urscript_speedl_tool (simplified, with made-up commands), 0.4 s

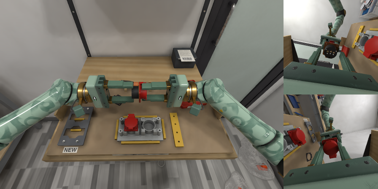R 12 315 274, -100 0 -2, 0 -100 -1, 44. L -38 316 273, 100 1 1, -1 100 1, 60. Base. Head 0 50. Camera 500, 0 77 64, 100 0 0

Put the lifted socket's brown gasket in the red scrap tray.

right: speedl(in_tool([0.000, 0.000, 0.000, 0.00, 0.00, 0.00]), a=5)
right: rq_move(176)
left: speedl(in_tool([-0.003, -0.002, 0.045, 0.00, 0.00, 0.00]), a=5)
left: rq_move(116)
set_base([0.000, 0.000, 0.000])
set_head([0.00, 0.00])
